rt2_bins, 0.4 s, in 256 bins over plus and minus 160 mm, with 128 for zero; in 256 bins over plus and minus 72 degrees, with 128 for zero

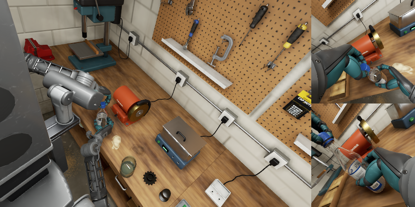R 472 153 88, 49 84 -22, 87 -50 0, 57, tips 15 10 124, 21 82 125, 4 83 125, -13 82 121. L 472 153 234, -2 0 -100, -100 8 2, 22, tips 16 -27 124, 24 -64 125, 7 -65 125, -10 -43 56. Base. Camera -29 -335 1002, 67 26 -70, 56 -79 24

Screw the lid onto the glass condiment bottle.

0 128 128 128 128 128 128 143 128 128 128 128 128 128 128 128 128 128 128 128 128 127 128 128 127 59 236 128 128 128 128 128 128 128 128 128 128 128 128 128 128 128
